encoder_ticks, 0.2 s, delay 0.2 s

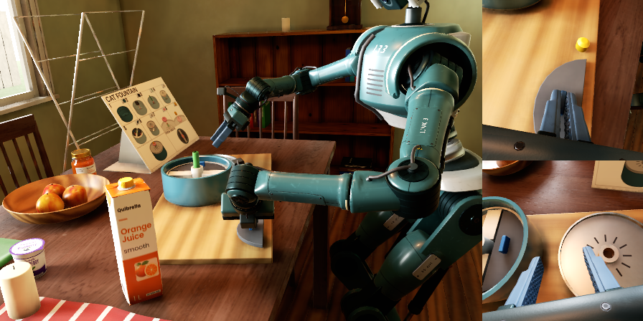R joints 64 41 -72 107 -142 68 54, 570 -133 875, 67 16 -73, 22 -98 -1, 53. L joints 32 58 -38 89 -76 76 -77, 447 265 792, 0 -68 -74, -100 0 0, 7. Torso joints 328. Base. Camera 386 1183 1262, 8 -94 -33, -100 -6 -5
2775,2519,1233,3267,434,2820,2663,53,2414,2703,1616,3063,1187,2917,1168,7,328,0,0,2048

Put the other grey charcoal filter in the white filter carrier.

2728,2667,1230,3244,541,2630,2471,53,2414,2703,1617,3063,1188,2918,1169,0,328,0,0,2048
